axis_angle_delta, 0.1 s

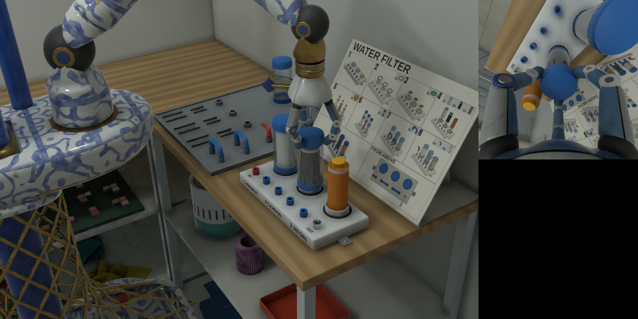R 463 -360 166, 1 0 -100, 97 24 1, 53, tips 0 -33 146, 30 18 147, -30 18 147. Base. Camera -135 -1278 782, 36 77 -52, 89 -45 -6

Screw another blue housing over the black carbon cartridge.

position: 0.0 0.0 -0.1; rotation: 0.00 0.01 -1.00 26.0; gripper: 3.8; thumb: 0.0 1.5 -0.5; index: -2.1 -1.1 -0.8; middle: 2.0 -1.2 -0.8
base: 0.0 0.0 0.0
